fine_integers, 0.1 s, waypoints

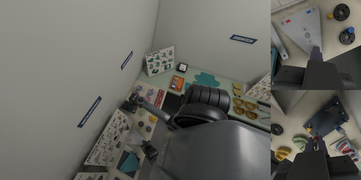R 333 -326 104, 0 0 -100, 87 -49 0, 17. L 107 -69 42, 34 -22 -91, -54 -84 0, 0. Base. Camera 188 -58 1018, 21 -43 -88, -90 -43 0
33314,-32579,10376,27089,15891,-6,1680,10652,-6868,4227,28453,-8446,6017,0,0,0,0

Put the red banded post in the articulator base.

29309,-31181,10376,27145,15801,-29,0,10619,-6963,3949,28424,-8453,6024,14,23,4,-5
